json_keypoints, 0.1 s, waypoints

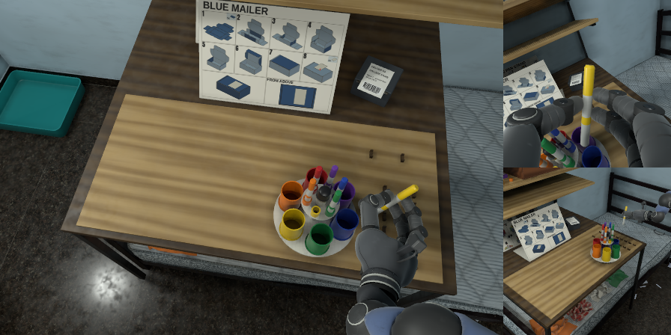R 813 -297 1103, 92 -13 -36, -27 -89 -37, 9, tips 0 -16 176, 15 16 178, -15 16 178. Base. Camera 491 -112 1797, 43 13 -90, 26 -97 -1
{"arm": {"points": [702.5, -281.2, 1146.2, 817.4, -283.7, 1108.6, 809.5, -309.7, 1097.6], "thumb": [0.0, -16.1, 175.9], "index": [15.2, 15.7, 178.2], "middle": [-15.2, 15.8, 178.2]}, "base": [0.0, 0.0, 0.000]}

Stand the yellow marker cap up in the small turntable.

{"arm": {"points": [692.9, -248.5, 1132.4, 809.4, -254.8, 1102.7, 805.1, -273.4, 1096.5], "thumb": [0.0, -9.7, 173.2], "index": [15.2, 8.8, 175.8], "middle": [-15.2, 10.0, 176.4]}, "base": [-0.1, 0.0, -0.001]}
